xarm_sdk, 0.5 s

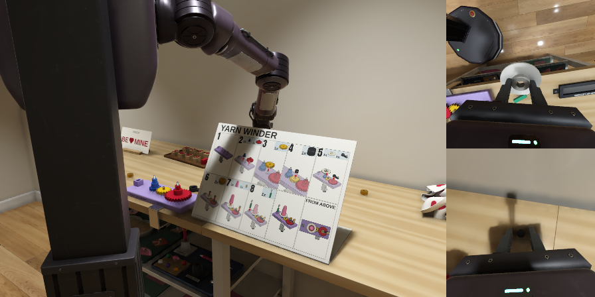R 571 -558 19, 41 -23 -88, -50 -86 0, 34. L 460 161 133, 0 0 -100, 86 51 0, 38. Base. Camera -717 -160 482, 95 -16 -28, -17 -99 -2
right.set_servo_cartesian([570.7, -557.9, 19.0, -179.9, -27.9, -30.2])
right.set_gripper_position(266)
left.set_servo_cartesian([460.1, 160.9, 132.7, 179.8, -0.1, 120.8])
left.set_gripper_position(292)
base.move(0.0, 0.0, 0.0)

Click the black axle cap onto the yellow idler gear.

right.set_servo_cartesian([570.5, -558.0, 16.5, -179.8, -27.9, -30.2])
right.set_gripper_position(65)
left.set_servo_cartesian([459.5, 160.8, 133.2, 179.8, -0.1, 120.8])
left.set_gripper_position(215)
base.move(0.0, -0.1, 0.0)
